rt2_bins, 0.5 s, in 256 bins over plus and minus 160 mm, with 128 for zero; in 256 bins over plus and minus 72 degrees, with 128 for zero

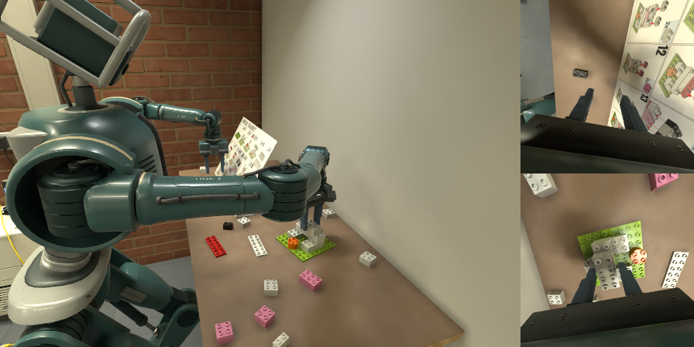R 550 -27 824, 0 0 -100, -96 -26 0, 40. L 336 402 856, -1 0 -100, 100 -5 -1, 48. Base. Camera 191 -659 1287, 28 88 -39, 95 -30 0

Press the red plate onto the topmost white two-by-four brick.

0 96 135 160 127 128 127 143 128 128 128 128 128 128 143 128 128 128
